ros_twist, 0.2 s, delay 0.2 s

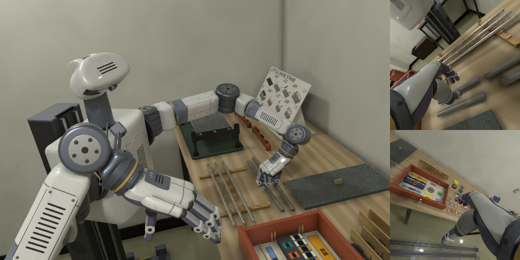R 411 -325 1183, 5 3 -100, 95 29 6, 96, tips 15 -12 123, 21 106 124, 4 106 125, -13 107 122, -28 104 102. L 490 303 847, 0 0 -100, 86 50 0, 26, tips 15 -26 124, 24 -67 125, 6 -67 125, -10 -40 66, -22 -39 60. Base. Camera 607 -710 1572, -32 85 -42, 95 31 -11

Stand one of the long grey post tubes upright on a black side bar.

right_twist: {linear: {x: 0.000, y: 0.000, z: 0.000}, angular: {x: 0.00, y: 0.00, z: 0.00}}
right_gripper: {position: 0.096}
right_thumb: {thumb_x: 0.000, thumb_y: 0.000, thumb_z: 0.000}
right_index: {index_x: 0.000, index_y: 0.000, index_z: 0.000}
right_middle: {middle_x: 0.000, middle_y: 0.000, middle_z: 0.000}
right_ring: {ring_x: 0.000, ring_y: 0.000, ring_z: 0.000}
right_little: {little_x: 0.000, little_y: 0.000, little_z: 0.000}
left_twist: {linear: {x: -0.001, y: 0.004, z: -0.040}, angular: {x: 0.00, y: 0.00, z: 0.00}}
left_gripper: {position: 0.026}
left_thumb: {thumb_x: 0.000, thumb_y: 0.000, thumb_z: 0.000}
left_index: {index_x: 0.000, index_y: 0.000, index_z: 0.000}
left_middle: {middle_x: 0.000, middle_y: 0.000, middle_z: 0.000}
left_ring: {ring_x: 0.000, ring_y: 0.000, ring_z: 0.000}
left_little: {little_x: 0.000, little_y: 0.000, little_z: 0.000}
cmd_vel: {linear: {x: 0.000, y: 0.000}, angular: {z: 0.00}}
